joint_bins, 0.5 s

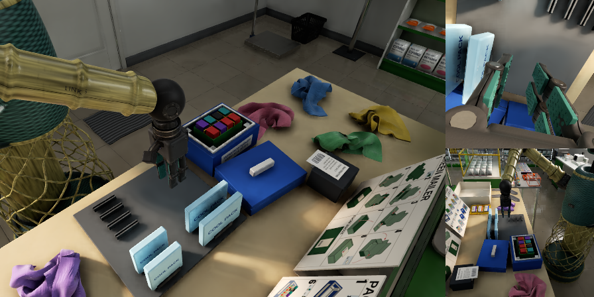R joints 135 35 38 105 -58 -63 -18, 734 -215 168, 1 1 -100, -89 45 0, 32. Torso joints 598. Base. Camera 968 -676 756, -16 70 -69, 96 28 6

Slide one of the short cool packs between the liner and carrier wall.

135 159 113 120 117 116 98 73 128 128 128 128
